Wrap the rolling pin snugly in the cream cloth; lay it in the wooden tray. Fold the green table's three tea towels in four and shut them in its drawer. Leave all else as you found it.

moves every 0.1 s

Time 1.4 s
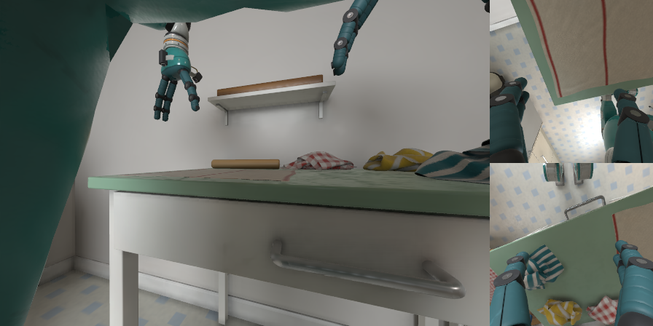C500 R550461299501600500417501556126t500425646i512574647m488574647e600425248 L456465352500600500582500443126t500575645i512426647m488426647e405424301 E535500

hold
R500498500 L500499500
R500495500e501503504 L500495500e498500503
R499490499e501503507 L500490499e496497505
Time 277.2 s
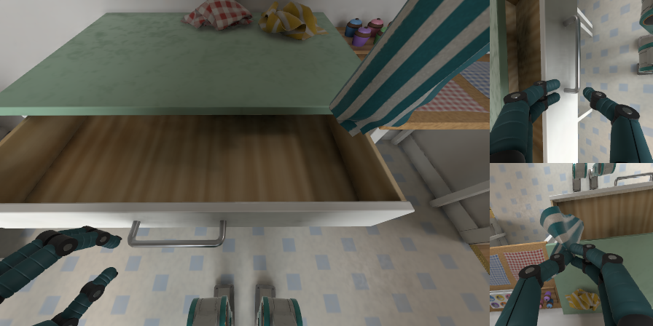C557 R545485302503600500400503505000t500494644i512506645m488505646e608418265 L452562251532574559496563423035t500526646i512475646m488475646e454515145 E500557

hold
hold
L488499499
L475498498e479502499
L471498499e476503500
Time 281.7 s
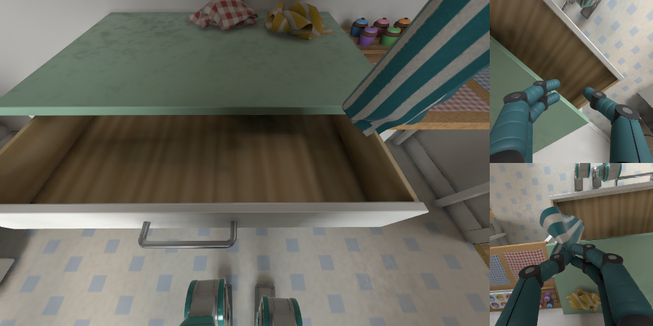C557 R551484302502600501400502505000t500494644i512506645m488505646e612418262 L412515284509599514425516436035t500526646i512475646m488475646e363481220 E500557

R515500498 B501515500
R515500500 B501515500
R515500499 B501515501
R515500498 B501515501
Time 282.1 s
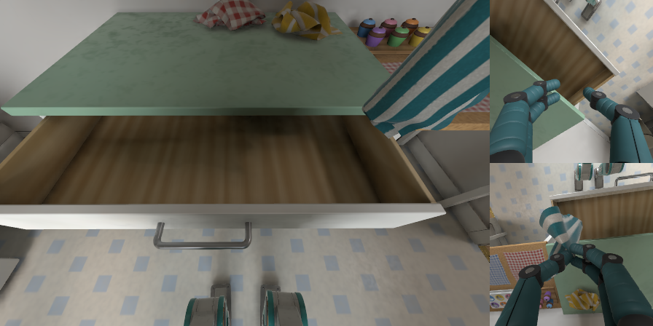C557 R557484302503600500400503505000t500494644i512506644m488505646e616419258 L412515284509599514425516436035t500526646i512475646m488475646e363481220 E500557

R515500498 B501514500
R513500499 B501513500
R512500500 B501512500
R510500499 B501510500
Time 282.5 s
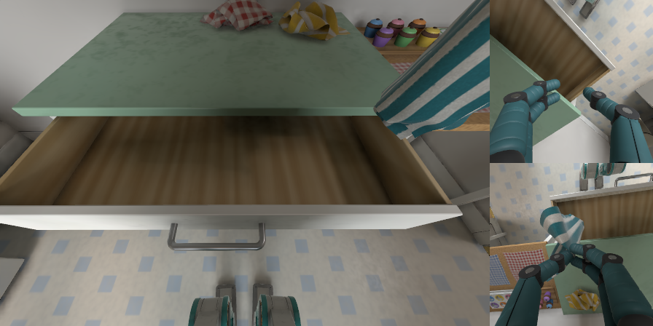C557 R563485301502600500400502505000t500494644i512506645m488505646e620421254 L412515284509599514425516436035t500526646i512475646m488475646e363481220 E500557

R508499499 B501508500
R507500500 B501506501
R504500500
B500501500
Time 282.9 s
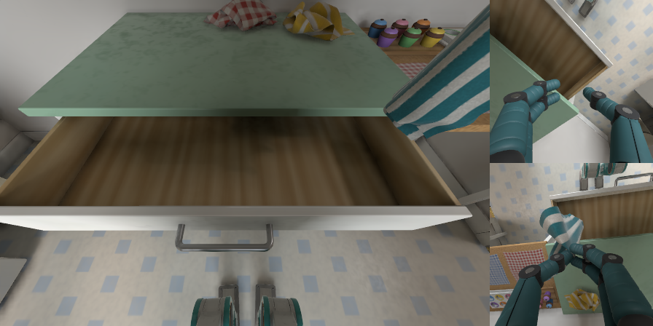C557 R566484301503600500400503505000t500494644i512506645m488505646e622421252 L412515284509599514425516436035t500526646i512475646m488475646e364481220 E500557

R501500500
hold
hold
hold
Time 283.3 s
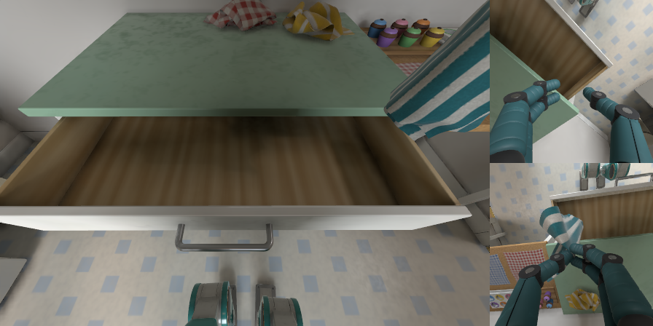C557 R566484301503600500400503505000t500494644i512506645m488505646e622421252 L412515284509599514425516436035t500526646i512475646m488475646e363481220 E500557

E497500
E480500
E455500
E435500
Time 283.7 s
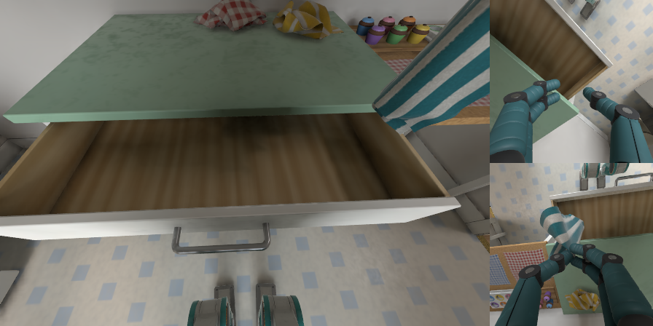C557 R561484306503600501400503497000t500494644i512506645m488505646e620421261 L409515277508599515430516431035t500526646i512475646m488475646e365481210 E496557

E436500
E457500
hold
hold
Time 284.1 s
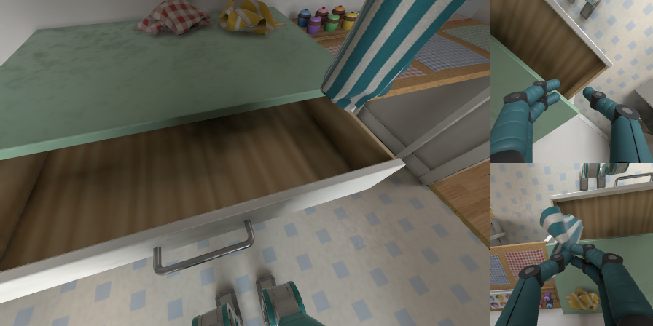C557 R544484317502600501403503476000t500494644i512506645m488505646e611421286 L401515256505599516446516417035t500526646i512475646m488475646e373481181 E483557

hold
hold
hold
hold
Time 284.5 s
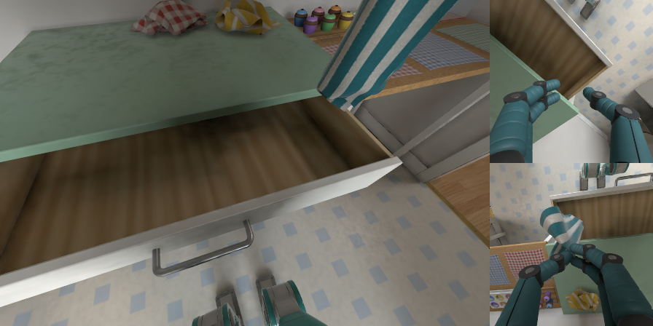C557 R543484317502600501403503475000t500494644i512506645m488505646e610421287 L401515256505599516447516417035t500526646i512475646m488475646e373481180 E483557

hold
hold
R503508499
R506518498500499501500
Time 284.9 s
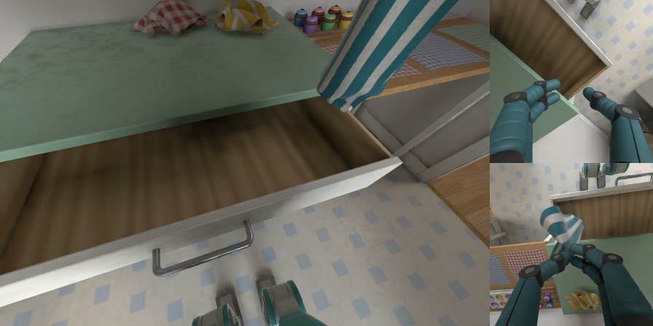C557 R543486317502600501403503475000t500494644i512506645m488505646e611422287 L401515256505599516447516417035t500526646i512475646m488475646e373481180 E483557

R508523498
R508523499
R507523498500499501500
R506523498
